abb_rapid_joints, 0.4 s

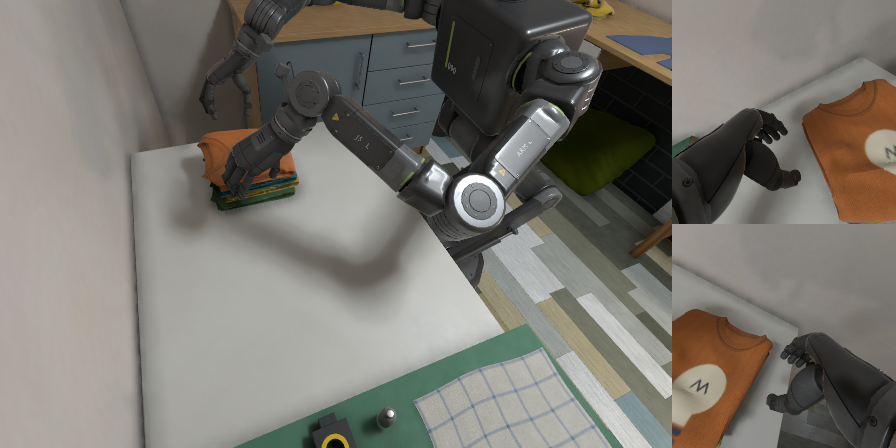R joints 99 35 -89 88 61 -63 66, 643 -122 875, 2 17 -98, 100 -5 2, 60, tips 15 10 124, 21 84 125, 4 85 126, -13 85 121, -28 87 109. L joints 78 30 -57 92 43 -83 60, 632 120 876, 3 -17 -98, -99 -13 -1, 59, tips 15 -10 124, 22 -84 125, 3 -84 125, -13 -84 121, -27 -86 110. Torso joints 189. Base. Camera 684 651 1364, -27 -58 -77, -94 33 7
T_ROB_R: MoveAbsJ [98.8,35.2,-89.1,88.3,61.0,-63.2,65.8], vmax, fine, tool0;
T_ROB_R: g_MoveTo 60.0;
T_ROB_R: Set_thumb [15.5,9.5,124.3];
T_ROB_R: Set_index [21.2,84.3,125.2];
T_ROB_R: Set_middle [3.8,84.7,125.5];
T_ROB_R: Set_ring [-12.5,85.2,121.4];
T_ROB_R: Set_little [-27.8,87.1,109.5];
T_ROB_L: MoveAbsJ [77.5,29.8,-57.5,91.8,43.1,-83.3,60.3], vmax, fine, tool0;
T_ROB_L: g_MoveTo 58.8;
T_ROB_L: Set_thumb [14.6,-10.0,124.5];
T_ROB_L: Set_index [21.5,-83.8,125.2];
T_ROB_L: Set_middle [3.5,-83.8,125.0];
T_ROB_L: Set_ring [-12.7,-84.1,121.4];
T_ROB_L: Set_little [-27.3,-86.5,109.5];
Set_torso [188.7];
Set_base [0.0,0.0,0.0];

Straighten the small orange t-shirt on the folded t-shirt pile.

T_ROB_R: MoveAbsJ [98.9,34.1,-89.6,87.1,60.1,-63.8,65.9], vmax, fine, tool0;
T_ROB_R: g_MoveTo 53.5;
T_ROB_R: Set_thumb [15.5,15.5,124.3];
T_ROB_R: Set_index [21.2,81.3,125.2];
T_ROB_R: Set_middle [3.8,82.7,125.5];
T_ROB_R: Set_ring [-12.5,79.2,121.4];
T_ROB_R: Set_little [-27.8,81.2,109.5];
T_ROB_L: MoveAbsJ [77.5,29.8,-57.5,91.7,43.1,-83.3,60.2], vmax, fine, tool0;
T_ROB_L: g_MoveTo 59.2;
T_ROB_L: Set_index [21.4,-83.6,125.2];
T_ROB_L: Set_middle [3.5,-83.4,125.0];
T_ROB_L: Set_ring [-12.6,-84.0,121.4];
T_ROB_L: Set_little [-27.1,-85.6,109.5];
Set_base [-0.1,0.0,0.0];
